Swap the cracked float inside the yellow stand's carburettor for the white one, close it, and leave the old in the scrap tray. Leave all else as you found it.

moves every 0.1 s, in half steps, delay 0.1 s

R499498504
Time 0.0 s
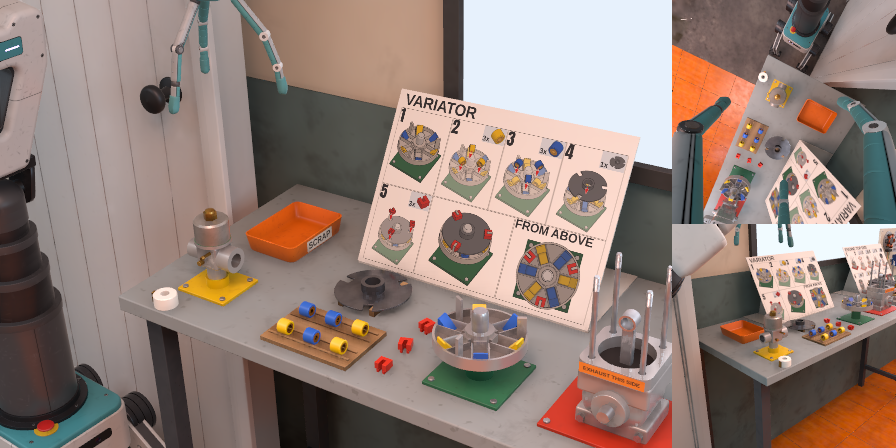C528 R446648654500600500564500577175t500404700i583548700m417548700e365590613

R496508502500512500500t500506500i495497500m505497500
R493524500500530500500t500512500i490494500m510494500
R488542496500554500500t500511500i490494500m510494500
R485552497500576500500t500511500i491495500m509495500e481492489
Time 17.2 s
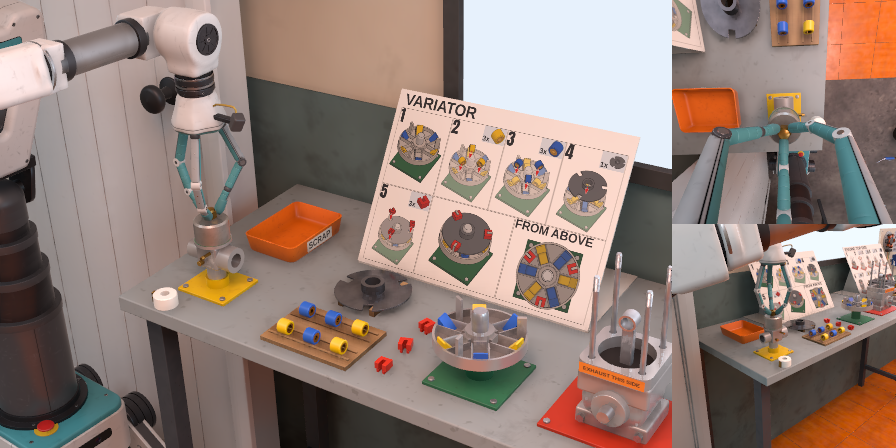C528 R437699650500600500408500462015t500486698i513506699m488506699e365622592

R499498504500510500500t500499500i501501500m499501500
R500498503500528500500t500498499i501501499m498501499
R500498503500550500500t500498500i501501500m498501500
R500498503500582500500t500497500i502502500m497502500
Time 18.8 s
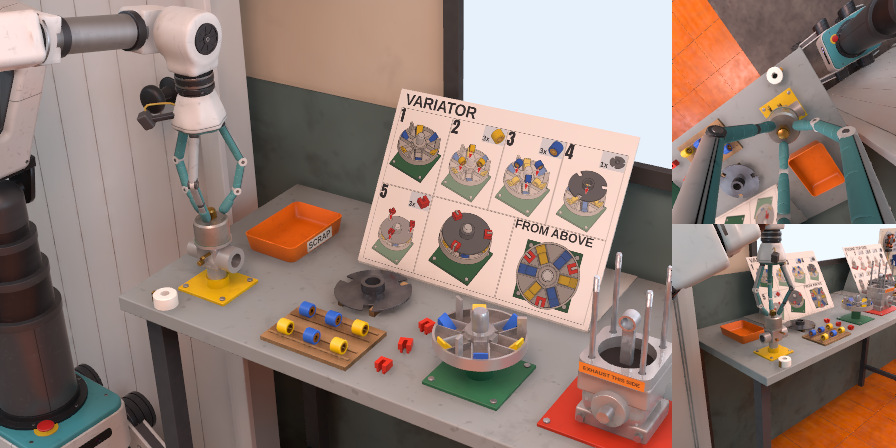C528 R437699650500600500535500593030t500479699i519511700m482510699e364608598

R499498502500638500500e496462519
R500498503500640500500
R499498504500640500500e498462523
R500498503500640500500e497458528
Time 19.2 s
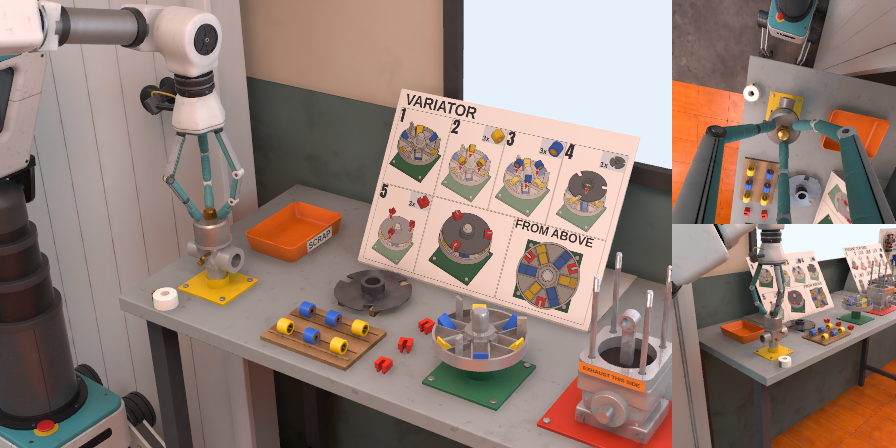C528 R437699650500600500586500551030t500479699i519511700m482510699e364603600

R499498502500640500500
R500498503500640500500e496456532
R500496503500640500500
R500498503500638500500e499454539
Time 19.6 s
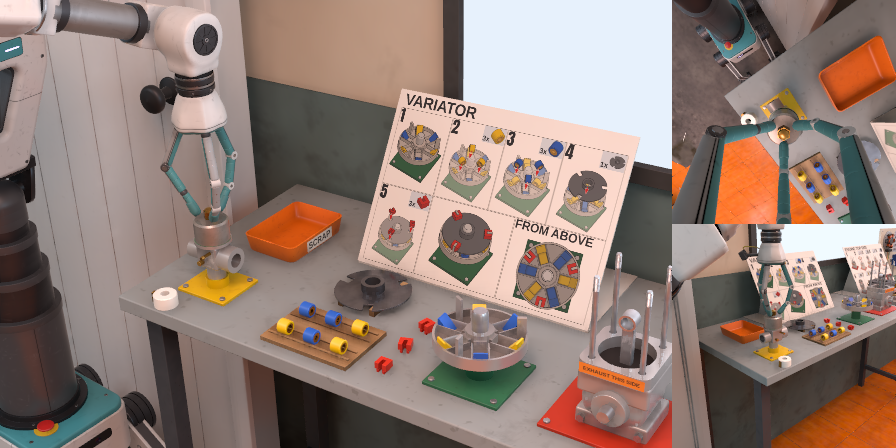C528 R437699650500600500594500466030t500479699i519511700m482510699e363594607

R498498503500638500500
R499498502500638500500e498452548
R499498502500640500500
R500498503500640500500
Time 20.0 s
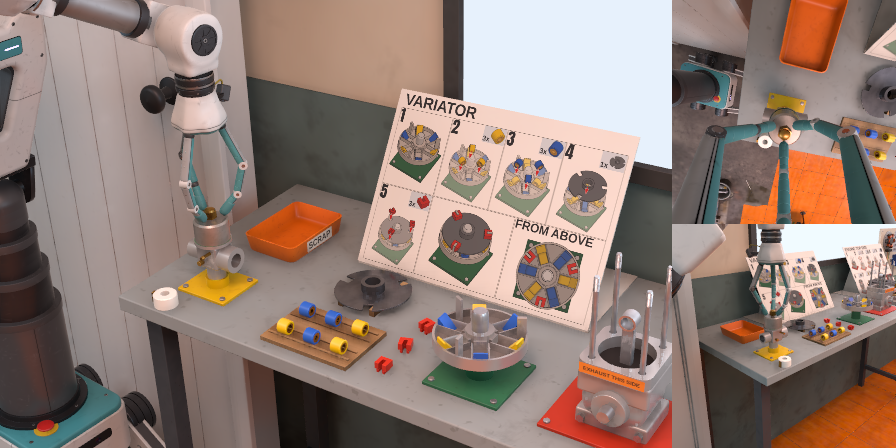C528 R437699650500600500544500410030t500479699i519511700m482510699e363586614

R500496503500632500500e502456558
R500496503500596500500
R500498503498554499500
hold
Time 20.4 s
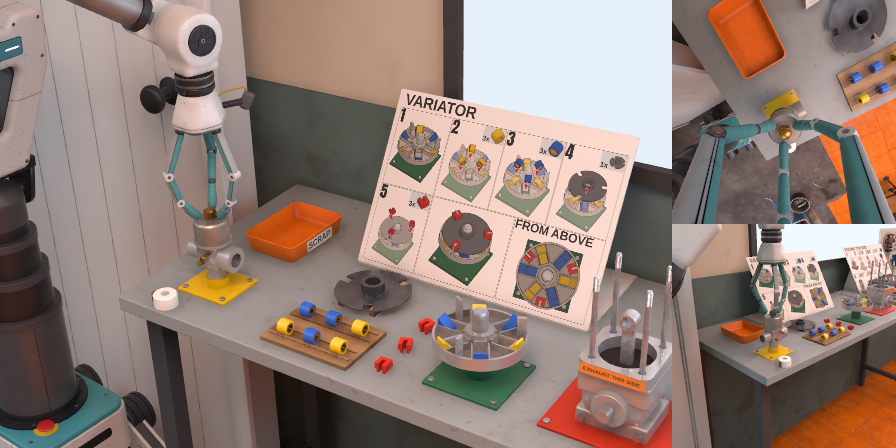C528 R437699650500600500486500401030t500479699i519511700m482510699e363580622

hold
hold
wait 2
Rt500504500i495497499m504498500
hold
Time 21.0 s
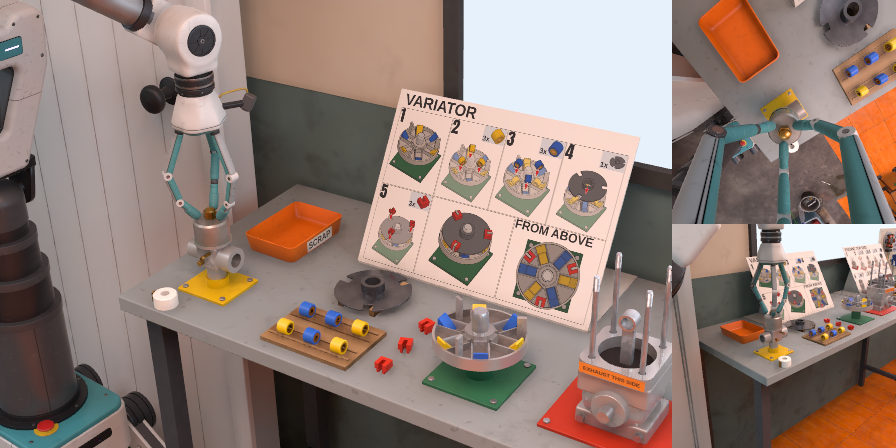C528 R437699650500600500483500401030t500479699i519511700m482510699e363579623

R499498502500498500500t500504500i495498500m504498500
R499498502500496500500t500504500i496498500m504498500
R499498502500488500500t500502499i497498499m504498499
R500498503500476500500t500508497i490494496m511494496
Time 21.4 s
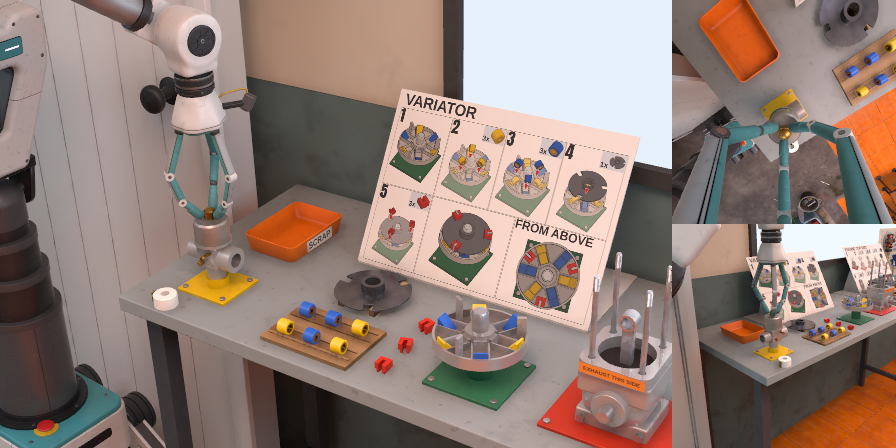C528 R437699650500600500484500401019t500484699i514508699m486508699e363579622

R499498504500454500500t500514495i481490492m519489492
R499496504500428500500t500517494i477487490m523487490
R499496504500400500500e502540452
R499496502500378500500i479486490m523488490
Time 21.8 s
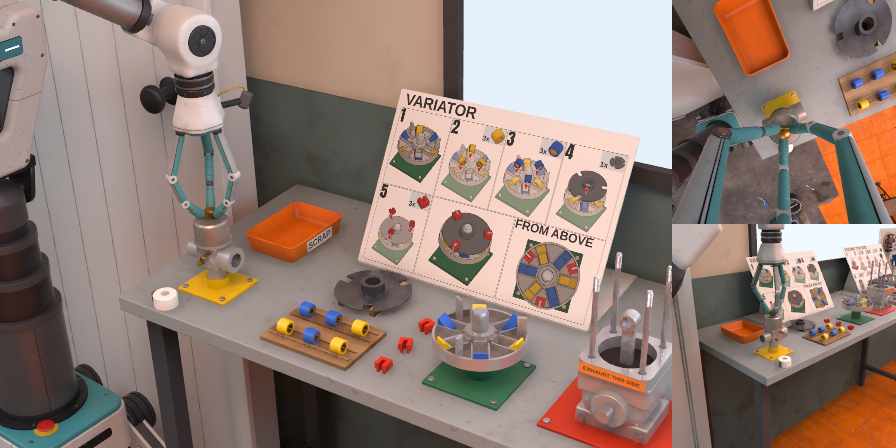C528 R437699650500600500512500401014t500488698i511508699m488506699e362584617

R500496503500364500500e503552445
R500496503500356500500t500515495
R499496504500354500500i479486490m524489489e504554451
R499496504500354500500
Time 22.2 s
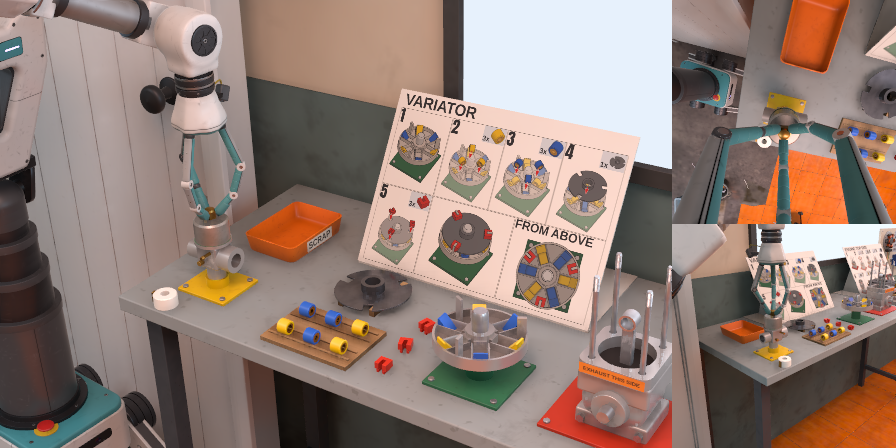C528 R437699650500600500577500436014t500488698i511507699m488506699e363592608

R499496504500354500500e503548462
R500496503500352500500
R500496503500352500500e504548468
R499498504500352500500
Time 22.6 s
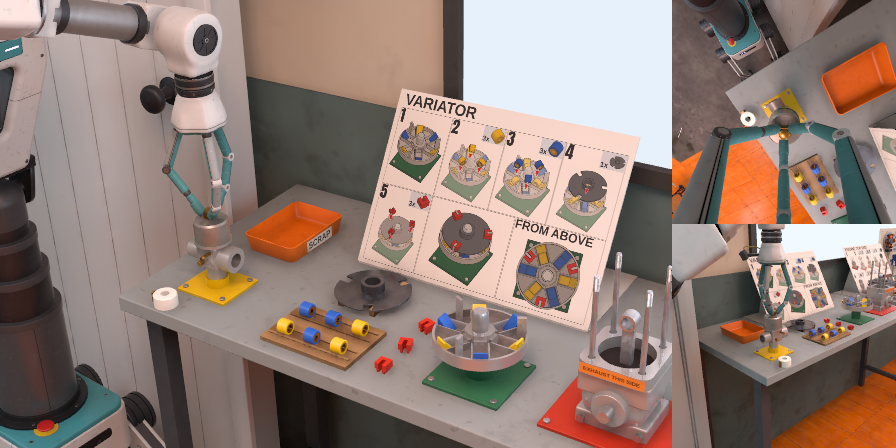C528 R437699650500600500599500512013t500487698i511507699m488506699e363600602

R499496504500354500500e503546472
R499496504500354500500
R499496504500354500500e505544479
R499496504500354500500
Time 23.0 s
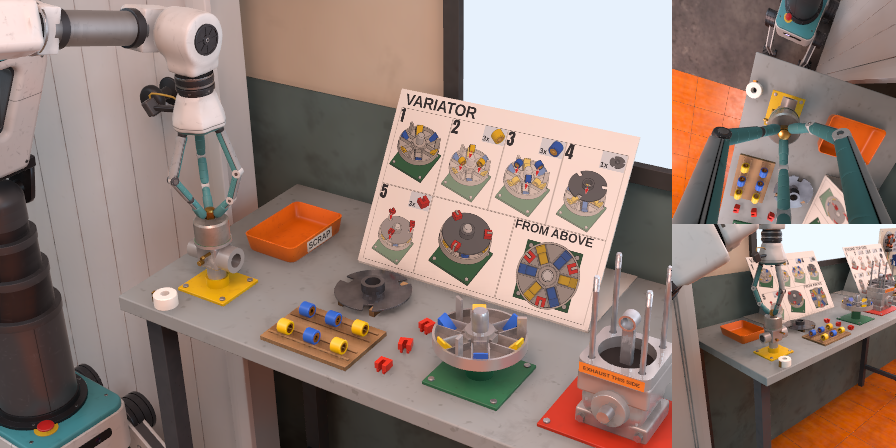C528 R437699650500600500559500580013t500487698i511507698m488506699e364607598

R499496504500352500500e503538482
R499496504500352500500
R499496504500352500500e502532487
R499498504500354500500
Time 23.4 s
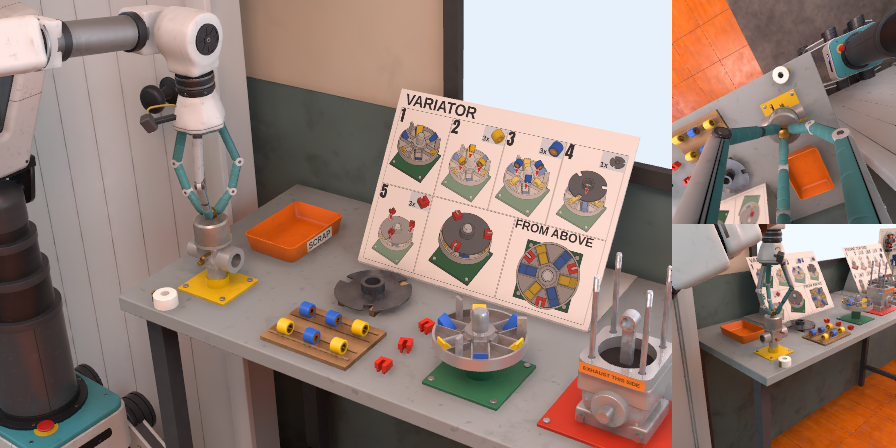C528 R437699650500600500482500598013t500487698i512506699m488506699e365613595

R499496504500354500500t500516494m523490490e502534487
R499496504500354500500
R499496504500352500500e501532488
R499498504500352500500
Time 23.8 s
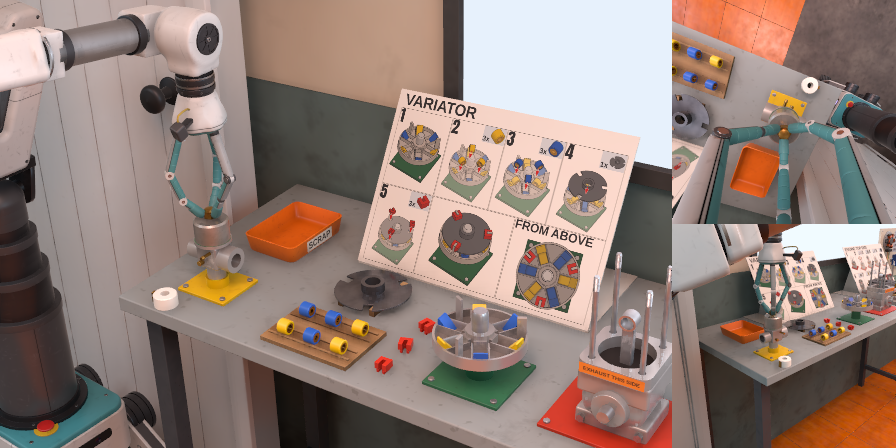C528 R437699650500600500416500554013t500487698i512506699m489506698e365619594

R499496504500352500500e503530492
R498498503500360500500
R498496503500398500500
hold
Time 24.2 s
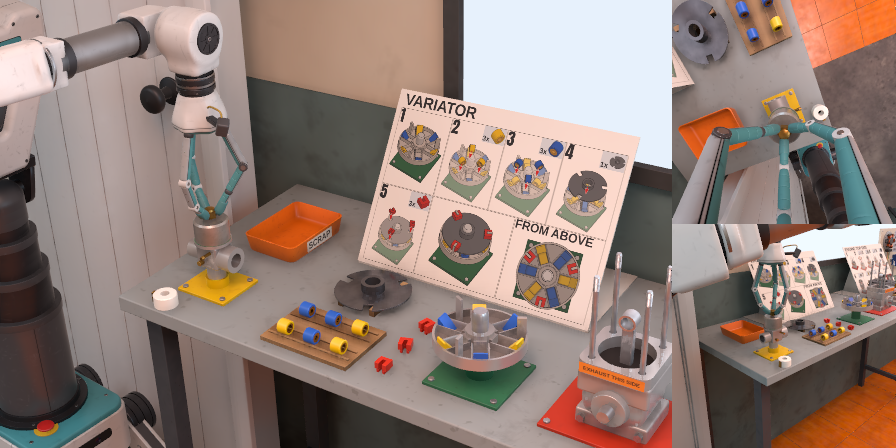C528 R437699650500600500403500478013t500487698i512506699m489507698e366623593

hold
hold
R499496504500498500500
hold
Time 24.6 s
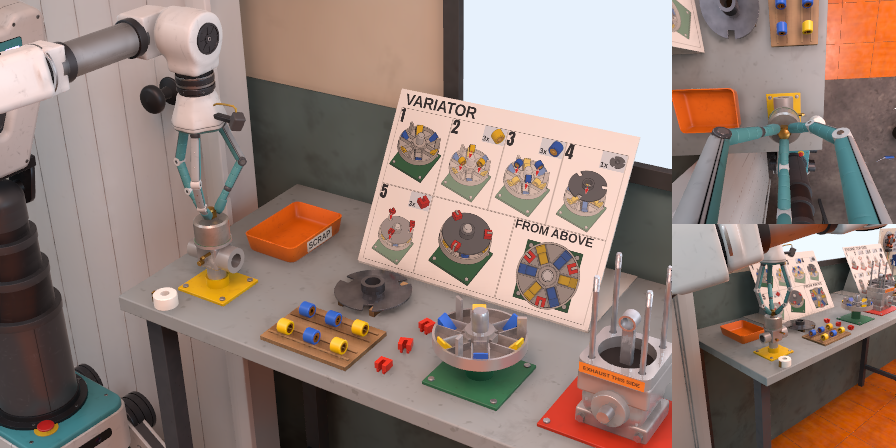C528 R437699650500600500407500462013t500487698i512506699m489507698e366624592

hold
Rt500508498i488494496m511494496
R498496503500502500500t500499500i499500500m500499500
R498498503500504500500i501500500m499500500e497492500
R499498502500510500500t500499500i501500500m499501500e497492500
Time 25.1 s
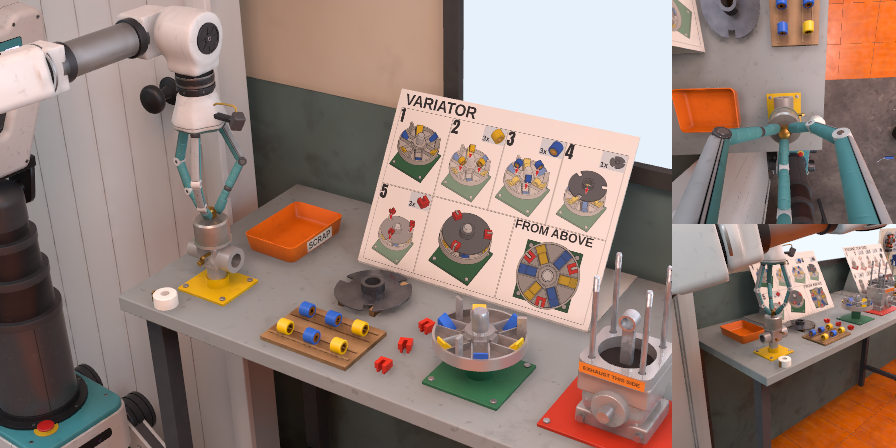C528 R437699650500600500407500462016t500486698i513507699m488507699e366624592

R500498503500528500500t500499500i501501500m499501500
R500498503500550500500t500498500i501501500m498501500
R500498503500582500500t500497499i502502499m497502499
R499498502500608500500t500498500i502502500m497502500e496484502
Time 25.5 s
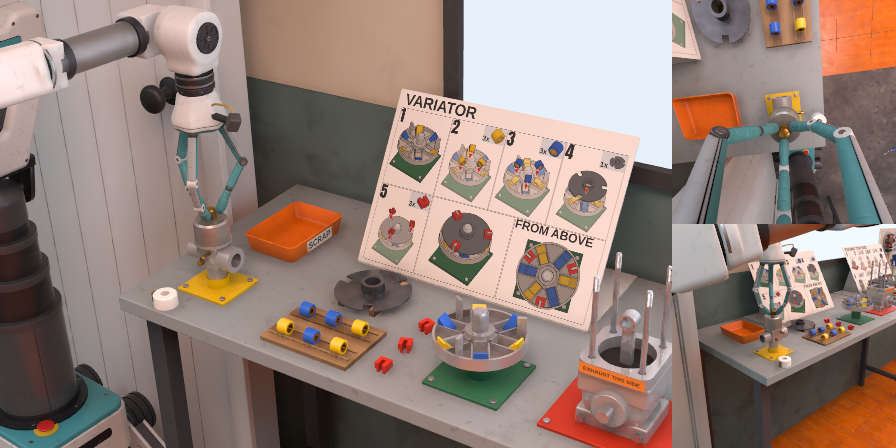C528 R437699650500600500402500479021t500483698i515508699m486508699e366622593

R499498502500626500500t500497500i503502500m497502500
R499498502500636500500t500497501m498501501e495472506
R500498503500638500500t500498501m498501501
R500498503499640502500t500499501e499468512
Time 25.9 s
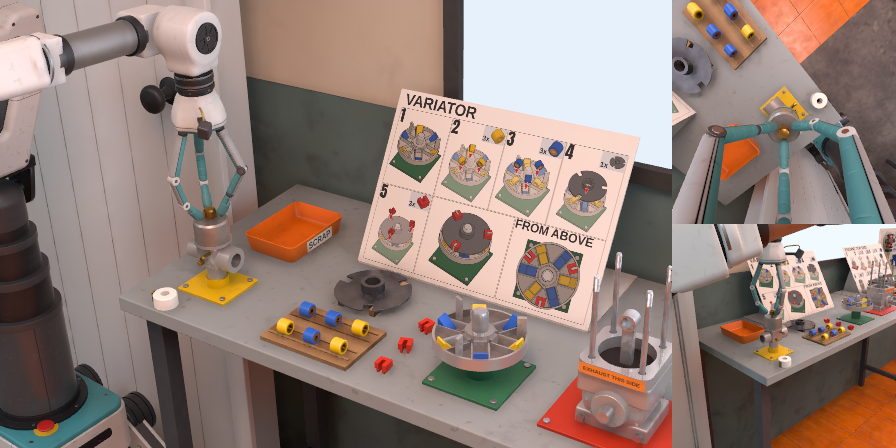C528 R437699650500600501411500546028t500480699i518510699m483510699e365618594

R500498503499640502500
R499498504499640502500e495466511
R499498504500638500500
R500498503500638500500
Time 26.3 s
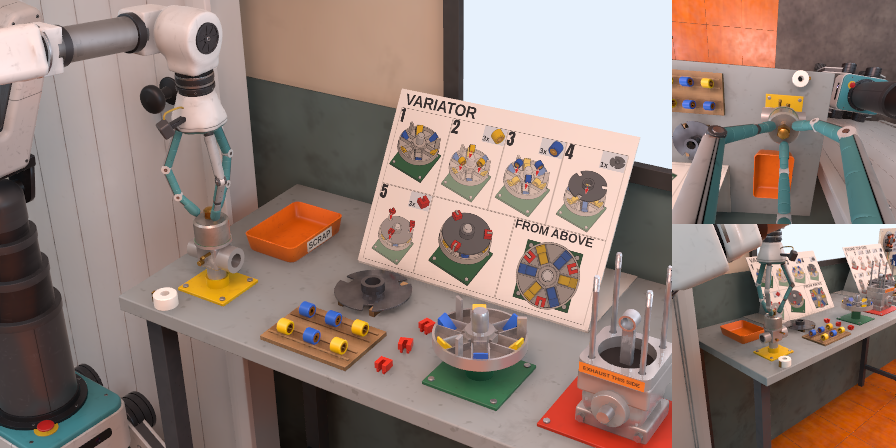C528 R437699650500600500469500595029t500479699i518510699m482511700e364612596

R499498502500640500500e493464513
R499498502500640500500
R500496503500640500500
R500498503499640502500e498462520
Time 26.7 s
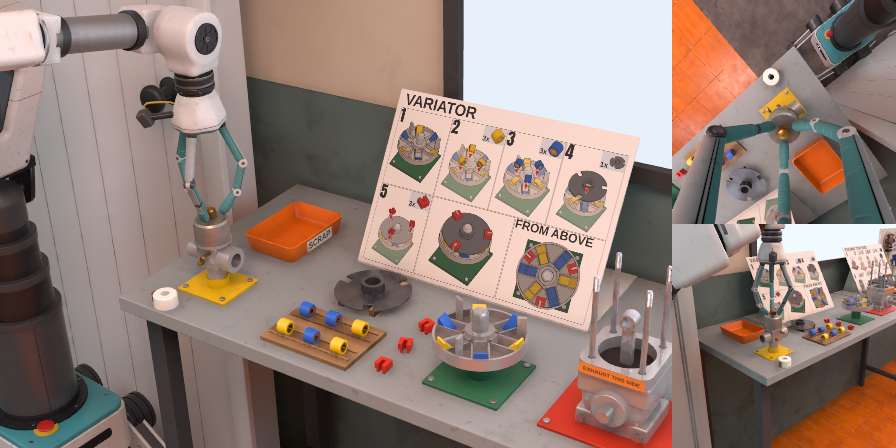C528 R437699650500600500544500590029t500479699i518510699m482511700e364607598

R500498503499640502500
R500498503499638502500
R499498504500638500500e495460524
R499498502500638500500
